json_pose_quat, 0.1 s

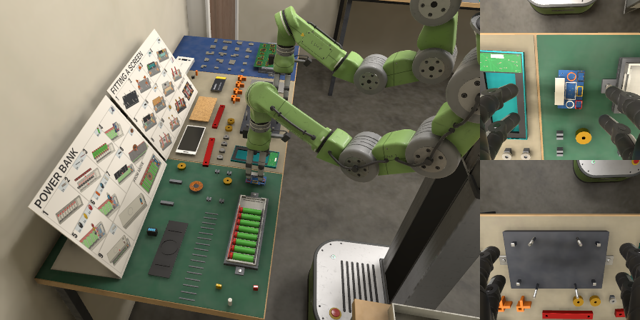R 447 -335 138, 0 0 -100, 0 100 0, 126, tips 18 -74 147, 18 74 147, -18 74 147, -18 -74 147. L 492 -25 65, 0 0 -100, 5 100 0, 95, tips 18 57 147, 18 -53 146, -18 -54 146, -18 54 147. Base. Camera 433 826 899, 10 -71 -69, -99 -15 1
{"right": {"position": [0.447, -0.335, 0.138], "rotation": [0.001, 0.000, -1.000, 0.000], "gripper": 0.126, "thumb": [0.018, -0.074, 0.147], "index": [0.018, 0.074, 0.147], "middle": [-0.018, 0.074, 0.147], "ring": [-0.018, -0.074, 0.147]}, "left": {"position": [0.492, -0.025, 0.065], "rotation": [0.001, -0.026, -1.000, 0.000], "gripper": 0.095, "thumb": [0.018, 0.057, 0.147], "index": [0.018, -0.053, 0.146], "middle": [-0.018, -0.054, 0.146], "ring": [-0.018, 0.054, 0.147]}, "base": [0.000, 0.000, 0.000]}

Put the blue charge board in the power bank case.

{"right": {"position": [0.447, -0.336, 0.138]}, "left": {"position": [0.492, -0.025, 0.064], "gripper": 0.077, "thumb": [0.018, 0.050, 0.147], "index": [0.018, -0.040, 0.141], "middle": [-0.018, -0.042, 0.143], "ring": [-0.018, 0.042, 0.145]}}
